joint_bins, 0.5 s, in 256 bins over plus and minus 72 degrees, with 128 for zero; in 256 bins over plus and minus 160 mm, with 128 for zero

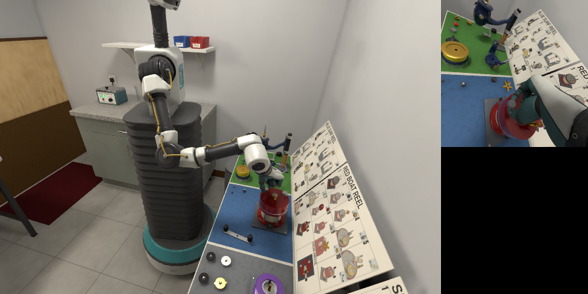R joints 15 35 95 58 -80 -37, 482 -351 137, -1 0 -100, 75 66 -1, 6, tips 14 32 124, 16 62 125, 6 44 72, -10 40 63, -21 39 57. Torso joints 425. Base. Camera 334 -1015 712, -6 86 -51, 100 8 2

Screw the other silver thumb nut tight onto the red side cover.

121 98 141 38 125 223 0 128 128 128 128 128 128 128 128 124 128 128 124 128 128 125 128 128 128 128
